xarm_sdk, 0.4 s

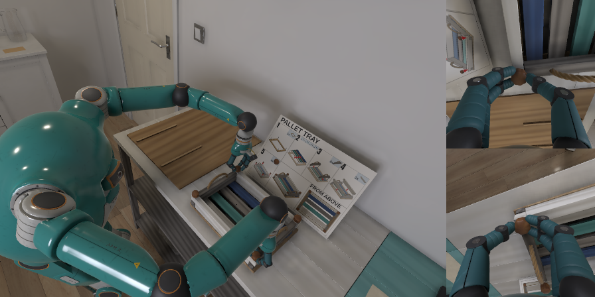R 599 -255 903, 0 -1 -100, -32 95 -1, 16, tips 0 -16 144, 12 16 146, -12 18 147. L 607 127 905, 0 0 -100, -91 -42 0, 16, tips 0 16 145, 12 -16 146, -12 -18 146. Base. Camera 363 -626 1683, 17 74 -66, 99 -13 10
right.set_servo_cartesian([599.2, -254.6, 902.9, -179.3, -0.5, -161.4])
right.set_gripper_position(108)
right.move_thumb(0.0, -16.4, 144.2)
right.move_index(11.5, 15.9, 146.2)
right.move_middle(-11.5, 17.6, 146.8)
left.set_servo_cartesian([607.0, 127.1, 904.7, 179.8, 0.3, -65.1])
left.set_gripper_position(107)
left.move_thumb(0.0, 16.1, 144.8)
left.move_index(11.5, -16.1, 146.1)
left.move_middle(-11.5, -17.6, 146.2)
base.move(0.0, 0.0, 0.0)

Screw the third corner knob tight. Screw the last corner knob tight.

right.set_servo_cartesian([600.4, -256.2, 902.9, -179.3, -0.5, -173.7])
right.set_gripper_position(6)
right.move_thumb(0.0, 6.8, 132.7)
right.move_index(11.5, -3.0, 138.2)
right.move_middle(-11.5, -4.7, 137.7)
left.set_servo_cartesian([607.0, 127.1, 904.7, 179.9, 0.3, -81.0])
left.set_gripper_position(9)
left.move_thumb(0.0, -8.0, 132.7)
left.move_index(11.5, 3.7, 137.7)
left.move_middle(-11.5, 3.2, 137.3)
